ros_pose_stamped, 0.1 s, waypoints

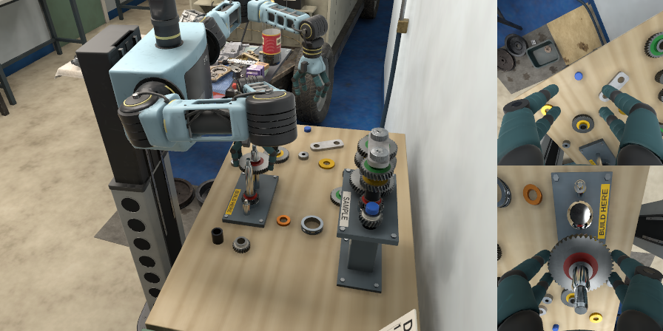R 242 3 112, 1 0 -100, -100 5 -1, 83, tips 20 -48 131, 19 51 131, -19 51 131, -19 -49 131. L 369 350 153, 0 1 -100, 84 -55 0, 60, tips 19 38 131, 19 -38 131, -19 -38 131, -19 38 131. Base. Camera 443 -957 828, -18 78 -60, 98 19 -5
right_pose: {position: {x: 0.2422, y: 0.0028, z: 0.1119}, orientation: {x: -0.689, y: 0.725, z: -0.002, w: 0.002}}
right_gripper: {position: 0.0833}
right_thumb: {thumb_x: 0.0197, thumb_y: -0.0484, thumb_z: 0.1308}
right_index: {index_x: 0.0186, index_y: 0.0511, index_z: 0.1312}
right_middle: {middle_x: -0.0186, middle_y: 0.0506, middle_z: 0.1314}
right_ring: {ring_x: -0.0186, ring_y: -0.0488, ring_z: 0.1312}
left_pose: {position: {x: 0.3691, y: 0.3504, z: 0.1531}, orientation: {x: -0.879, y: -0.476, z: -0.001, w: 0.003}}
left_gripper: {position: 0.0600}
left_thumb: {thumb_x: 0.0187, thumb_y: 0.0381, thumb_z: 0.1307}
left_index: {index_x: 0.0186, index_y: -0.0381, index_z: 0.1313}
left_middle: {middle_x: -0.0186, middle_y: -0.0378, middle_z: 0.1311}
left_ring: {ring_x: -0.0186, ring_y: 0.0381, ring_z: 0.1309}
base: {forward: 0.0000, left: 0.0000, turn_left: 0.000}

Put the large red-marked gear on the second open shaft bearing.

right_pose: {position: {x: 0.2463, y: -0.0035, z: 0.1502}, orientation: {x: -0.691, y: 0.723, z: -0.002, w: -0.001}}
right_gripper: {position: 0.0980}
right_thumb: {thumb_x: 0.0187, thumb_y: -0.0569, thumb_z: 0.1308}
right_index: {index_x: 0.0186, index_y: 0.0561, index_z: 0.1313}
right_middle: {middle_x: -0.0186, middle_y: 0.0567, middle_z: 0.1315}
right_ring: {ring_x: -0.0186, ring_y: -0.0558, ring_z: 0.1312}
left_pose: {position: {x: 0.3983, y: 0.2722, z: 0.1175}, orientation: {x: -0.882, y: -0.472, z: 0.001, w: 0.000}}
left_gripper: {position: 0.0604}
left_thumb: {thumb_x: 0.0187, thumb_y: 0.0384, thumb_z: 0.1307}
left_middle: {middle_x: -0.0186, middle_y: -0.0384, middle_z: 0.1311}
left_ring: {ring_x: -0.0186, ring_y: 0.0386, ring_z: 0.1309}
base: {forward: 0.0001, left: 0.0004, turn_left: 0.000}
